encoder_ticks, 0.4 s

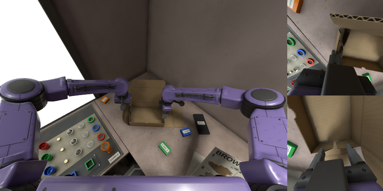R joints 91 35 63 96 -71 -75 -6, 493 -139 82, 1 0 -100, 100 -3 1, 72. L joints 99 30 61 95 -62 -81 82, 503 131 126, 0 6 -100, -4 -100 -6, 2. Torso joints 788. Base. Head 0 52. Camera 122 2 738, 62 0 -79, 0 -100 0
3085,2443,2770,3140,1238,1190,1983,72,3171,2393,2744,3124,1340,1127,2982,2,788,0,0,2048,2049,2639

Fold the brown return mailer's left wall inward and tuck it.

3077,2437,2770,3125,1242,1191,1973,72,3191,2220,2723,3041,1399,1020,3100,0,786,0,0,2048,2049,2639
